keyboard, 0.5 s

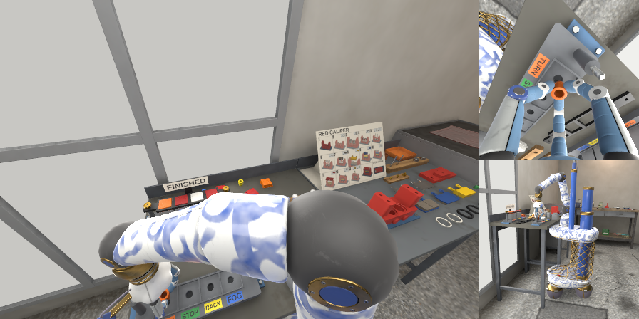R -199 542 167, 1 100 1, -41 -1 91, 19, tips 0 -17 146, 14 8 146, -16 9 146. Base. Head -4 34. Camera 1465, 0 56 83, 100 0 0

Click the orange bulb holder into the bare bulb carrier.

> a1 f8 s3 k1 j1 z8 thumb -1 14 -16 index -17 -9 -23 middle 16 -9 -23
